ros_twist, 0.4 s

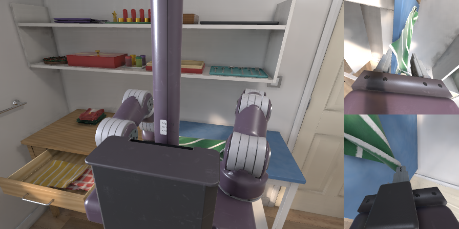R 688 -297 917, 79 -14 -59, 60 -2 80, 2. L 428 143 842, 95 -15 -27, 27 -3 96, 51. Base. Camera -392 -88 1537, 88 20 -42, 23 -97 1

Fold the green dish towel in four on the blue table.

right_twist: {linear: {x: 0.000, y: 0.000, z: 0.000}, angular: {x: 0.00, y: 0.00, z: 0.00}}
right_gripper: {position: 0.000}
left_twist: {linear: {x: -0.007, y: -0.011, z: -0.118}, angular: {x: -0.03, y: -0.14, z: -0.05}}
left_gripper: {position: 0.051}
cmd_vel: {linear: {x: 0.000, y: 0.000}, angular: {z: 0.000}}
